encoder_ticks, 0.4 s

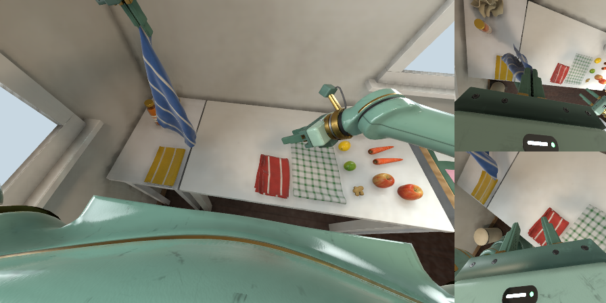R joints 74 62 -84 130 87 -64 43, 400 -150 333, 30 47 -83, 72 -68 -12, 44. L joints 104 48 -79 80 136 -117 74, 545 290 529, 20 -17 -96, -2 -99 17, 2. Torso joints 451. Base. Head 8 60. Camera 99 9 716, 50 7 -87, 14 -99 0
2891,2751,1095,3525,3035,1319,2537,44,3232,2589,1151,2958,3590,714,2887,2,451,0,0,2048,2139,2730

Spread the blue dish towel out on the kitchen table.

2835,2741,1134,3507,3029,1309,2522,44,3217,2584,1144,2948,3575,734,2868,0,480,0,0,2048,2140,2730
